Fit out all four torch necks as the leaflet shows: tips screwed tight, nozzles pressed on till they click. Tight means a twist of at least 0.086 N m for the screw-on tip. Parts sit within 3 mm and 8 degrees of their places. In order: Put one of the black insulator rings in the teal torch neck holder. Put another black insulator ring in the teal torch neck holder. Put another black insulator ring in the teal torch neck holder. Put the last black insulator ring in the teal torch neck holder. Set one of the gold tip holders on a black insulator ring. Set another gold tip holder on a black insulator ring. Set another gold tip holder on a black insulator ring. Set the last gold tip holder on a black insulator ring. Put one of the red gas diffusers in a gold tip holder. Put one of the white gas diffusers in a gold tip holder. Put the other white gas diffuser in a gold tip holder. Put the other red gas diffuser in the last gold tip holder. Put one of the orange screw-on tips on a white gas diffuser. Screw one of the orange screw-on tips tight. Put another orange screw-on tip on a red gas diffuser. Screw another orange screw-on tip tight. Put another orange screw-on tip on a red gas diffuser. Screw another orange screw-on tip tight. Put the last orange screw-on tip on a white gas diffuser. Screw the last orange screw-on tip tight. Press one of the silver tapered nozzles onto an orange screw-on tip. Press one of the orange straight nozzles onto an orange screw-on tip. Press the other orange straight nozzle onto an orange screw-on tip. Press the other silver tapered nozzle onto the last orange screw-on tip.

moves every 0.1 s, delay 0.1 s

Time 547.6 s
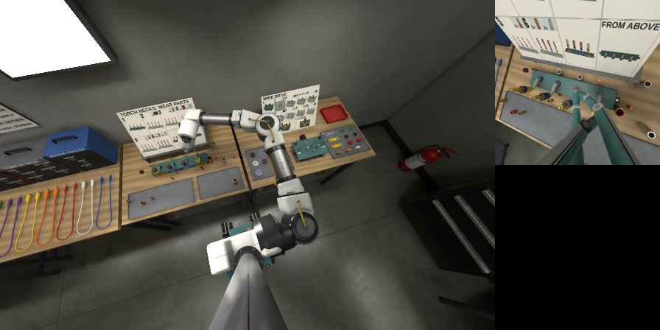C566 R404720375462591518592539499044t500572679i500508713m496499713e520639353

Ri496497499
Ri498498499
Ri497497499
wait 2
R497493499500499502500
R493488501500497504500
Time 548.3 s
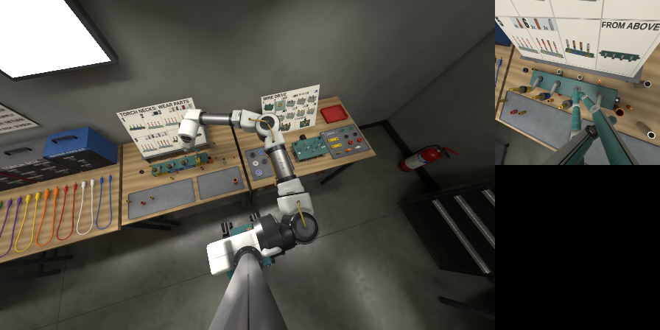C566 R404720375461590518592540499048t500579672i499508713m500497712e520639353

R486491505501494508500
R480500508501492511500
R478513511502490514500
R480522511502489516500
R485528509503489518500
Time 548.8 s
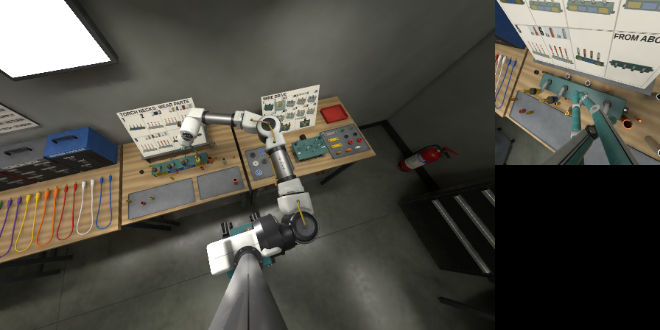C566 R396721379446583514584553510048t500579672i499508713m500497712e523648354

R489532508504490519500
R492534507505490519500
R493536506505491518500
R495536506505492516500
R496535505504494513500
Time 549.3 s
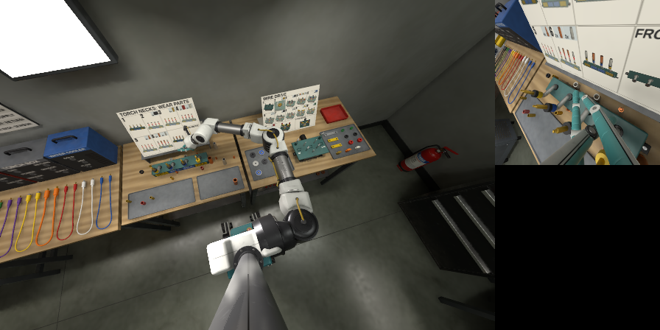C566 R391734382425566509566571525048t500579672i499508713m500497712e530672354

R497529504503496509500
R497521502
R498512501
hold
hold
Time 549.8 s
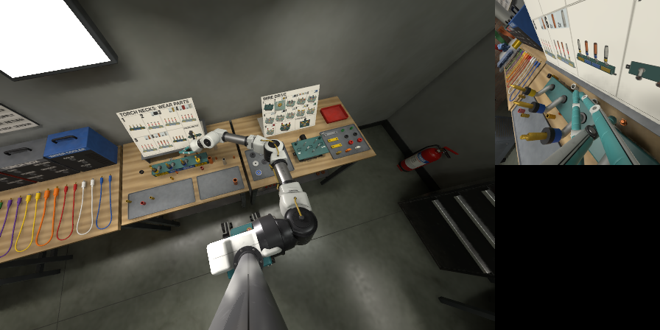C566 R390742383420560507559575529048t500579672i499508713m500497712e531685350

hold
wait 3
R498503498
R496509498
R495515499
R495518500500500501500
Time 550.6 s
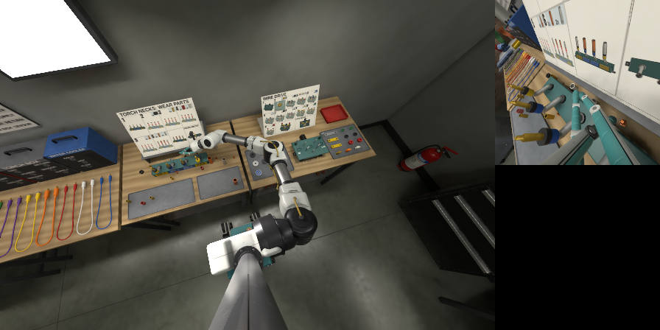C566 R389744383420560507559575529048t500579672i499508713m500497712e530687349

R497519502
R497519501
R497518501
R497516501
R498512501
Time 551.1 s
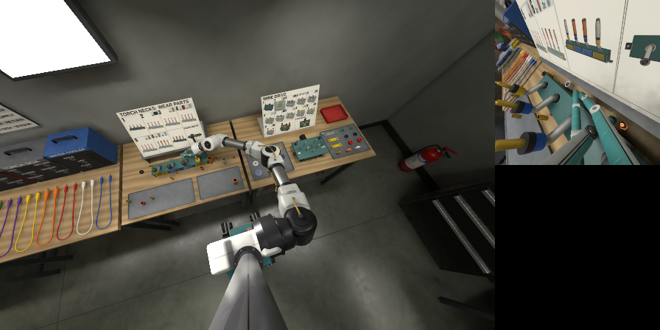C566 R388753384420559507558576529048t500579672i499508713m500497712e527694346

R499508500
R499504499
hold
hold
hold
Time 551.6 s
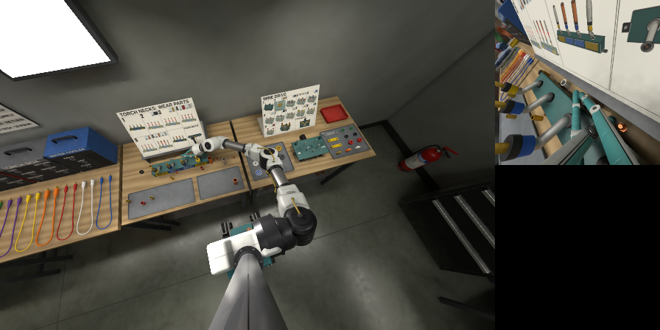C566 R387755385420559507558576529048t500579672i499508713m500497712e527695345

R500500500500503500500
R501500502499505500500
R504500503499506500500
R507500503500505499500
R509500502501504499500
R509500503501503498500
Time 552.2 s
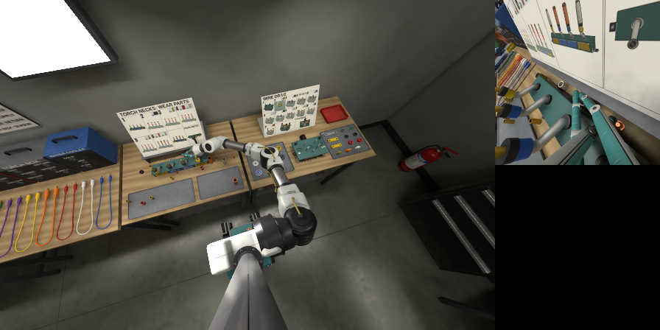C566 R389756386420559512560576525048t500579673i499508713m500497712e529693347

R509499503501503498500t500502498
R509499502501503498500t500501500
R506499501
R504499500500501499500t500499501
Rt500498502
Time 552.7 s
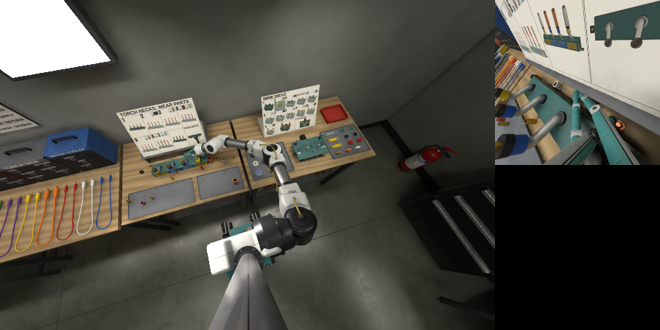C566 R393756388422561516563574523048t500579673i499508713m500497712e531689348

Rt500499501
Rt500500499
Rt500502498
hold
hold
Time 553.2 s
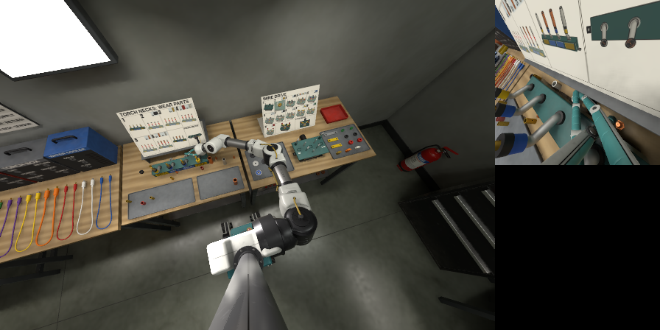C566 R393756388422561516563574523048t500579673i499508713m500497712e531689348

R499498498
R499497497
R502497498501499499500
R506498499501498498500
R509500500501497497500
R509501500501498496500
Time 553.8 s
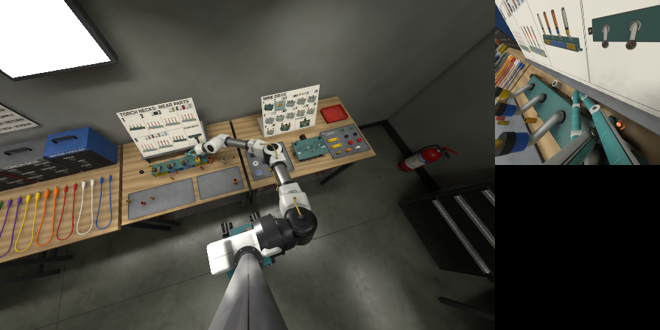C566 R395756388423562515564573525048t500580673i499508713m500497712e532689349

R509501500501498496500
R508500500501498496500
R506500500
hold
R501499499500499499500
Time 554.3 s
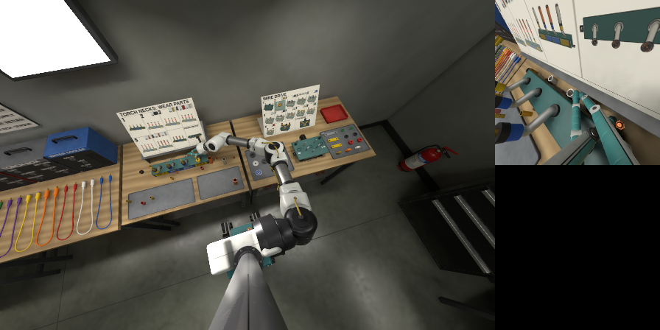C566 R398757389426565514566570527048t500579673i499508713m500497712e533687349

hold
hold
hold
R500498497501496501500
R501498496501493502500
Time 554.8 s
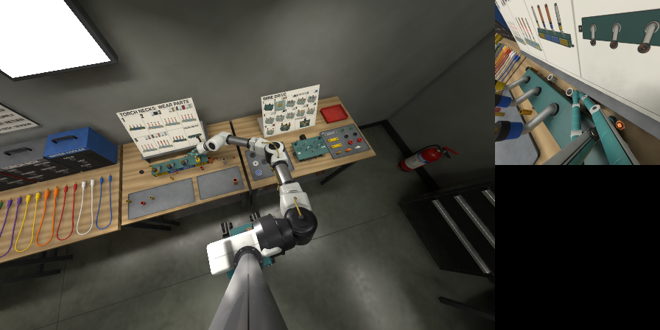C566 R398757389426566512566570528048t500580673i499508713m500497712e533688349

R504499497501494501500
R507499500501498499500
R508499502501502498500
R509499502501503498500e505489504
R509500502500504498500
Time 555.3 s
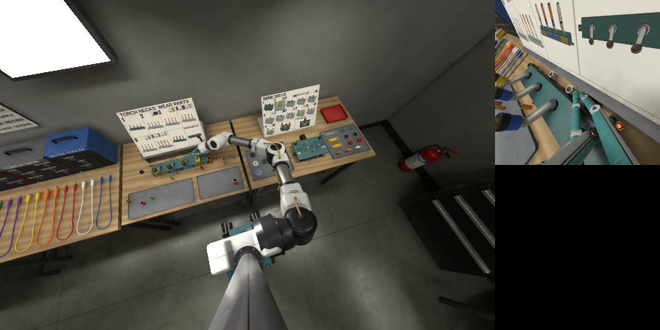C566 R401757389426566511566569531048t500580673i499508713m500497712e536688349

R508500502501504498500
R506500502
hold
hold
hold
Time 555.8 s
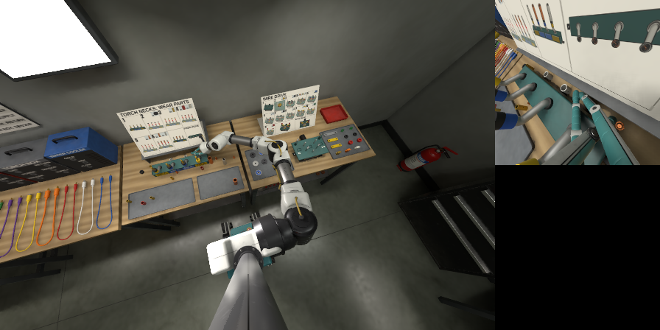C566 R403758390427567514568568529048t500580673i499508713m500497712e537685351

hold
R500498497500496500500
R500498496501494501500
R504498497500496502500
R507498500500500503500
R510497502500503502500
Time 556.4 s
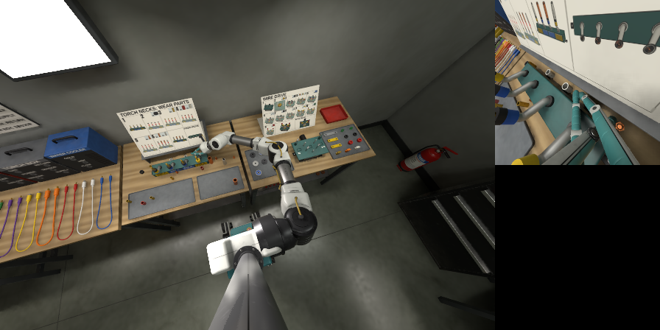C566 R404758390426566511566568532048t500580673i499508713m500497712e539688350

R510498502500505502500
R511499502500505501500
R510498502500505502500
R508498501500504501500
hold
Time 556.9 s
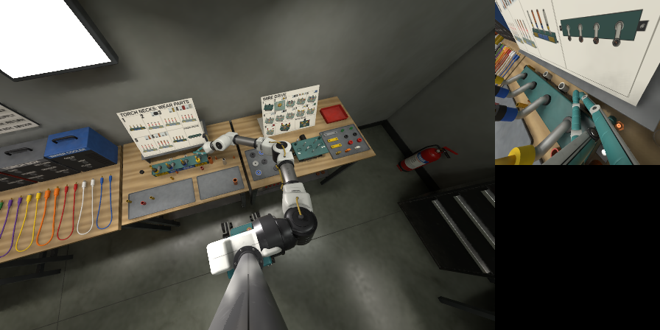C566 R408757391425564516566570528048t500579673i498508713m500497712e544687350

hold
hold
hold
R499499500502503500500
R500498502503505501500
